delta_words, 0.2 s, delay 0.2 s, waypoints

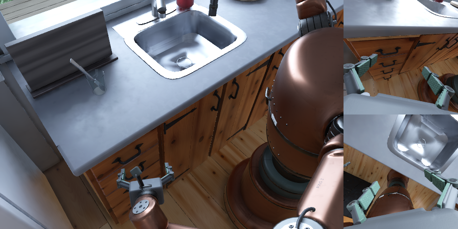R 139 471 850, 0 100 0, 11 0 99, 138. L -93 832 413, -12 59 80, 99 0 15, 138. Camera 1693, 0 79 62, 100 0 0

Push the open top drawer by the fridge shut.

done
